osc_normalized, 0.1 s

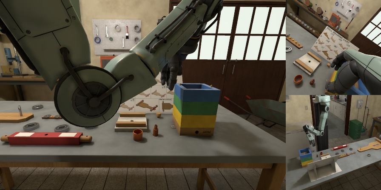R 385 -353 239, 4 8 -100, 100 -3 3, 54, tips 19 20 149, 31 93 150, 8 93 150, -13 48 79. Camera -98 -208 325, 96 -9 -26, -9 -100 1

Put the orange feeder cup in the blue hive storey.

[-0.007, 0.111, -0.096, -0.023, 0.012, 0.004, 0.07, 0.000, 0.000, 0.000, 0.000, 0.000, 0.000, 0.000, 0.000, 0.000, 0.000, 0.000, 0.000]
